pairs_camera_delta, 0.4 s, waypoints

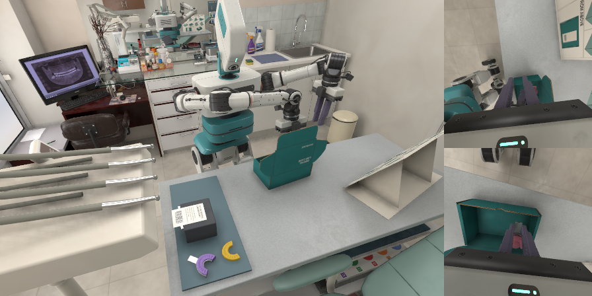R 313 19 1082, 9 89 45, 92 -25 29, 19. L 432 -122 1052, -4 83 56, 37 53 -76, 26. Base. Camera 742, -4 -82 -58

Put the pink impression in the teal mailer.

R: position x=+10 y=+64 z=+30 rotation rx=-0.1 ry=+0.4 rz=-0.4 grip=-5 | L: position x=-1 y=+0 z=-1 | base forward=+0 left=+0 turn_left=+0.0
